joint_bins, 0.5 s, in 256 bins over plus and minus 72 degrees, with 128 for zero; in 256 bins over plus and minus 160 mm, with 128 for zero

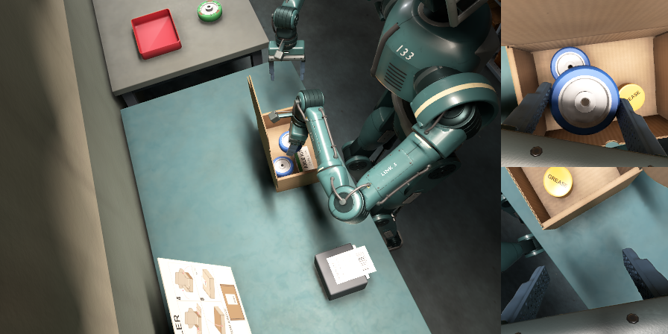R joints 59 66 -73 126 78 -76 -20, 359 -213 160, 5 23 -97, 98 -21 0, 86. L joints 60 24 -80 115 50 -94 70, 391 26 139, 25 -6 -97, -27 -96 -1, 75. Torso joints 469. Base. Camera 505 745 1290, 2 -49 -87, -98 14 -10

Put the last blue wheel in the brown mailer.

128 128 128 128 128 128 128 198 129 103 126 101 124 132 122 164 128 128 128 128
